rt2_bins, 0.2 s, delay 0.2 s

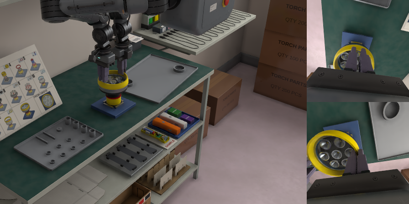R 333 39 167, 0 0 -100, -2 -100 0, 6. L 336 166 183, 1 0 -100, 100 -1 1, 12. Base. Camera -791 1467 1125, 47 -71 -53, -82 -57 4

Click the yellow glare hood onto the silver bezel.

0 128 128 128 128 128 128 255 128 127 128 128 128 128 223 128 128 128
